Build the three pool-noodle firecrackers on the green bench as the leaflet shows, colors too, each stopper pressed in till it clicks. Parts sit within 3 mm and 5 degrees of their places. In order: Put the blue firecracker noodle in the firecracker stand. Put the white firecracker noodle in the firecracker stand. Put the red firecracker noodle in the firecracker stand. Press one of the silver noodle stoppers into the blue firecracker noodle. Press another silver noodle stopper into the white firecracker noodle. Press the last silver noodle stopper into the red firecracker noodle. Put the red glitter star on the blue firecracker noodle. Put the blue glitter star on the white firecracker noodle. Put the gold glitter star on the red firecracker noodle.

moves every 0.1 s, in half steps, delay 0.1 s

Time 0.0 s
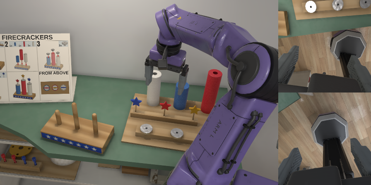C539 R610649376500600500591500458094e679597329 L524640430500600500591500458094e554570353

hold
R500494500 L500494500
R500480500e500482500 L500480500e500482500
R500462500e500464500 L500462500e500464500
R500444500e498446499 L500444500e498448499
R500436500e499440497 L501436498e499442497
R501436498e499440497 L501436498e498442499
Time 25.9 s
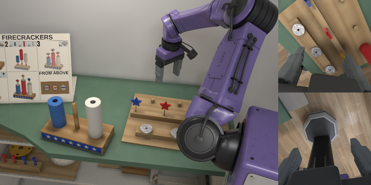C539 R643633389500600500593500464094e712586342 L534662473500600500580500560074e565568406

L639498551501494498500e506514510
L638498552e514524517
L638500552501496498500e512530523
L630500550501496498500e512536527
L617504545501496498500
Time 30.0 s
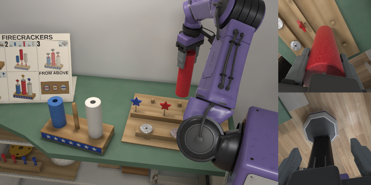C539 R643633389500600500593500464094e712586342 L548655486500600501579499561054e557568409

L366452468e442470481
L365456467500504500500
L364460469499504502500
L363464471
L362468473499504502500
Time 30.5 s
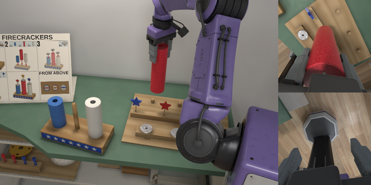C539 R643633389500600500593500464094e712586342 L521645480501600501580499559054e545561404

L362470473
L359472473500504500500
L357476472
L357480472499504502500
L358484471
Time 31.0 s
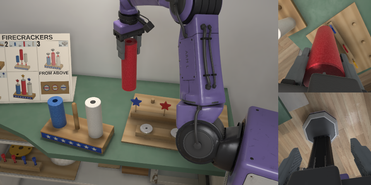C539 R643633389500600500593500464094e712586342 L493639474501600500582499557054e530560403

L360486467499504502500
L360490463
L363494453502504501500
L368498444e435520489
L387504432501504503500e458512490
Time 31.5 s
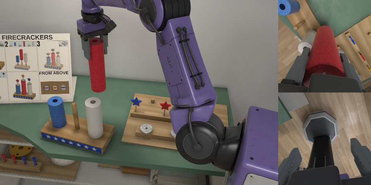C539 R643633389500600500593500464094e712586342 L464637468501600500583499555054e514564402

L409508426e481506496
L440512432499502502500e502500501
L467512445e513496505
L487508465e515496506
Le511498504
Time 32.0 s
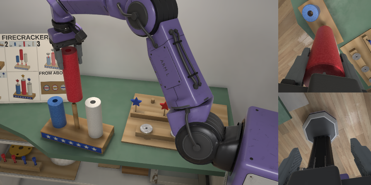C539 R643633389500600500593500464094e712586342 L447638455500600500584500554054e509565401

hold
hold
hold
L500510500
L501520498
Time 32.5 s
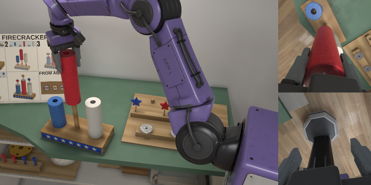C539 R643633389500600500593500464094e712586342 L446639452500600500584500554054e511565402

L501528498
L500534500
L500546500
L500560500
L500576500
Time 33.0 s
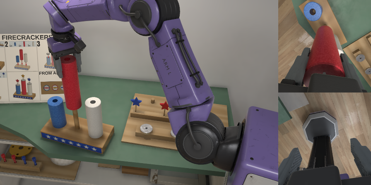C539 R643633389500600500593500464094e712586342 L446646452500600500584500554054e510566403

L500588500
L501594498
L500596500
L500590500
L501582498
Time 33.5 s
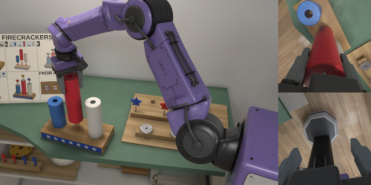C539 R643633389500600500593500464094e712586342 L446663452500600500584500554054e507571407

L501566498
L501548498
hold
L500512500
hold
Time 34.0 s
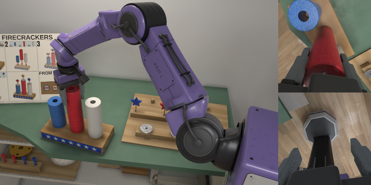C539 R643633389500600500593500464094e712586342 L446675452500600500584500554054e504576409

hold
hold
hold
L500502500500500500520
hold
hold
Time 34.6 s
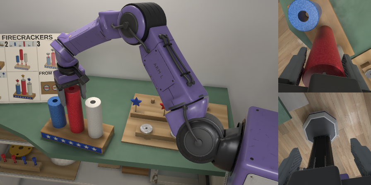C539 R643633389500600500593500464094e712586342 L446675452500600500584500554074e504576410

hold
L500488500
L500468500
L500446500
L500430500e519474487
L503428499e521472487
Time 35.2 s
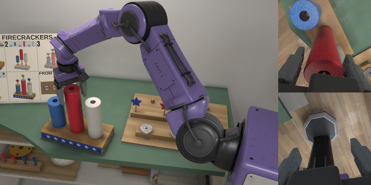C539 R643633389500600500593500464094e712586342 L446671452500600500584500554074e505575409

L505432498501498498500e521474487
L524444495500492500500e530468487
L553458491500484500500e551462487
L587472489500476500492e574454487
L614486486500470500500e592454487
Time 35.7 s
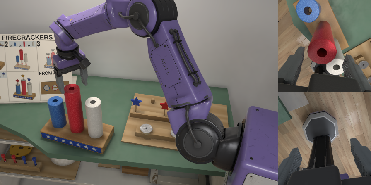C539 R643633389500600500593500464094e712586342 L449659452500600501582500557074e511568406

L630502486500466500500e599462491
L637522490498464499500e600472497
L632544494498464499500e591488505
L624564501499462497500e579502515
L612582505499462497500
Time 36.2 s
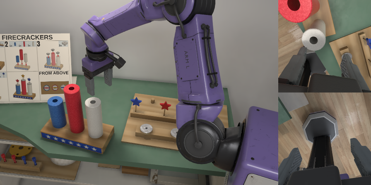C539 R643633389500600500593500464094e712586342 L474660450499600501568500574066e530561405

L603596509499462497500
L594604512500464500500
L589608513500464500500
L585612511500464500500
L585612509500462500500
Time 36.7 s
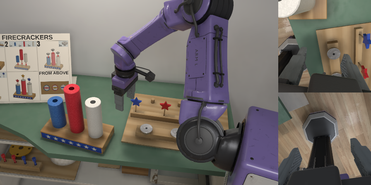C539 R643633389500600500593500464094e712586342 L495678452500600500546500589066e541566411

L579610506501464498500
L573602504501466498500
L560586504501472498500e519548536
L544566504500480500500
L527544501502486501500
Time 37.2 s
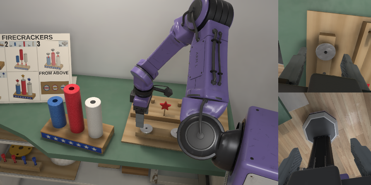C539 R643633389500600500593500464094e712586342 L510700453500600500523500597066e545577420

hold
L505510498
hold
hold
hold
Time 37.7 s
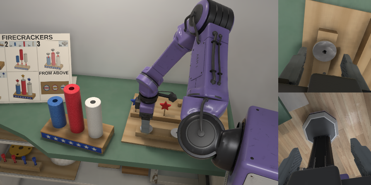C539 R643633389500600500593500464094e712586342 L513705453500600500517500599066e547580422

L500514500
L500526500
L500536500
L499534502
L499524502
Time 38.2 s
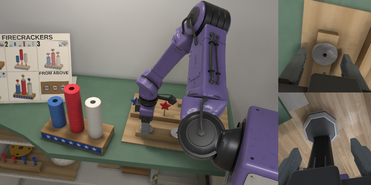C539 R643633389500600500593500464094e712586342 L513709453500600500517500599066e546582424

hold
hold
hold
hold
L500500500500500500460
L500500500498500499460
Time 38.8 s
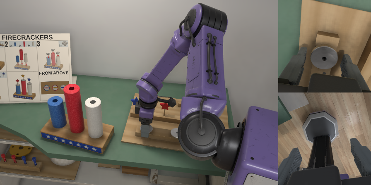C539 R643633389500600500593500464094e712586342 L513712454500600500517500598066e545584425

L500500500498500499460
L500500500500500500490
L500500500500500500490
L500500500500500500490
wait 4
L500480500
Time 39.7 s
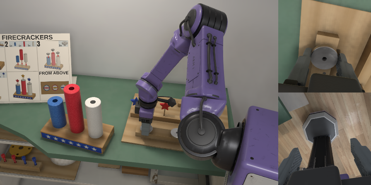C539 R643633389500600500593500464094e712586342 L513712454500600500517500599049e545584425

L498458499
L498442499
L493436501
L475428504500502500500
L451420509
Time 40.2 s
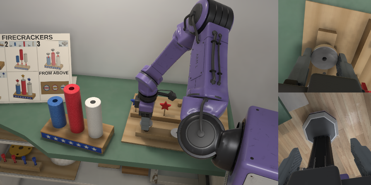C539 R643633389500600500593500464094e712586342 L513703454500600500517500598049e547579422

L429410515500504500500
L413404520500504500500e480470478
L405400522500504500500
L402400523500506500500
L401402525
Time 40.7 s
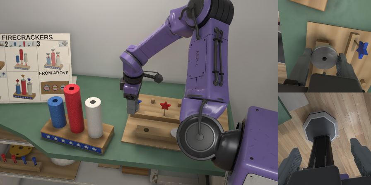C539 R643633389500600500593500464094e712586342 L498684457500600501520499598049e544572417

L397404527499504502500
L393408527499504502500
L390412528499506502500
L387418526
L383422524500504500500e425516503
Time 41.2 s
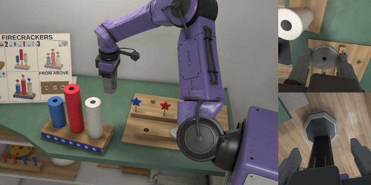C539 R643633389500600500593500464094e712586342 L477666463500600500524500597049e533570414

L376430520500504500500
L372438515500506500500
L367452508
L364468497502504501500
L366494482502504501500
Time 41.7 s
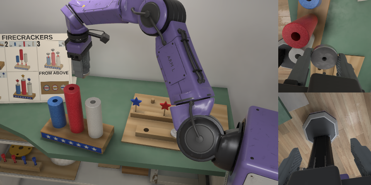C539 R643633389500600500593500464094e712586342 L452652467501600500527500596049e516575415

L373518470501504503500
L395546462501504503500
L421564460501504503500
L451566468
L474556476500504500500
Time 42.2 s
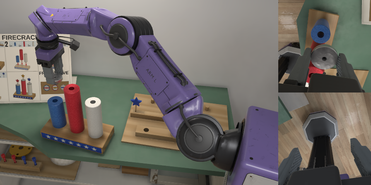C539 R643633389500600500593500464094e712586342 L430658460500600500529500596049e497586412

L491536488500502500500
hold
hold
hold
hold
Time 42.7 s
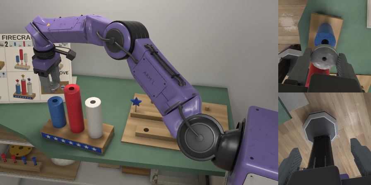C539 R643633389500600500593500464094e712586342 L428664458500600500530500595049e495589412

L500518500
L499536502
L499552502
L499556502
L499550502
L500544500e499524511
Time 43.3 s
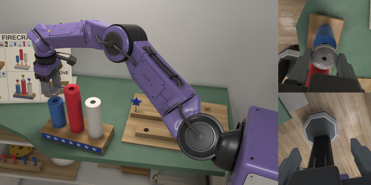C539 R643633389500600500593500464094e712586342 L428671459500600500530500595049e494592413

L501538498
L501534498
L500530500
L500526500
L500522500
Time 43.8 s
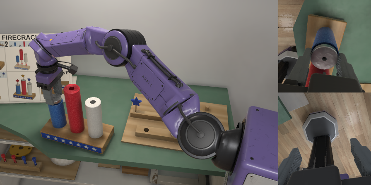C539 R643633389500600500593500464094e712586342 L428679459500600500530500595049e493596415

L501522498
L500524500
hold
hold
hold
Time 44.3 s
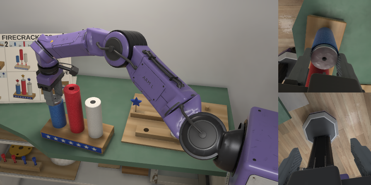C539 R644633388500600500593500464094e712586342 L428680459499600501531500595049e493597415

hold
L498512499
L498502499499500497517
L498500499
hold
hold
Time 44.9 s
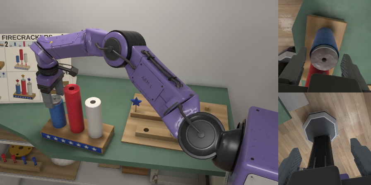C539 R643633389500600500593500464094e712586342 L427681459500600500531500595066e493597415

L504490497
L503472499
L503450499500498500500
L512418495
L525392489
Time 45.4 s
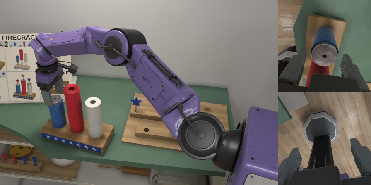C539 R643633389500600500593500464094e712586342 L428677459500600500531500595066e494595414

L551382483500496500500
L575388476
L603416475e601402488
L621450476498496499500
L634488479498496499500
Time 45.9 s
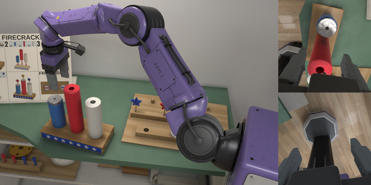C539 R643633389500600500593500464094e712586342 L438656455500600501529499596066e506577411

L640516480498496499500
L641538483498496499500
L638552483498496499500
L634562486498496499500
L631568487498496499500e584494501
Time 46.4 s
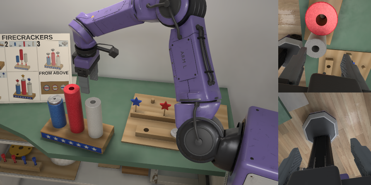C539 R643633389500600500593500464094e712586342 L465658452499600501526499597066e527566410

L630572488498496499500e580500504
L628574489498496499500e574504503
L627574491498496499500e567508503
L626574493500496500500e563510503
L626576493501496498500e560514504
